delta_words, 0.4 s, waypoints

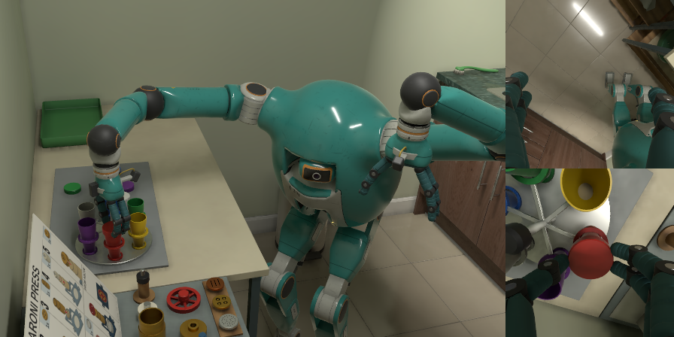R -309 817 1154, 1 100 1, 67 0 -74, 44, tips 0 -31 146, 12 30 147, -12 30 147. L 326 600 974, 0 100 0, -84 0 54, 126, tips 0 75 145, 12 -74 147, -12 -74 147. Base. Camera 1692, 2 49 87, 100 -5 0

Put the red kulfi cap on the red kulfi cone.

R up 9 open 14t500493500i500507500m500507500 L right 0 B500500500
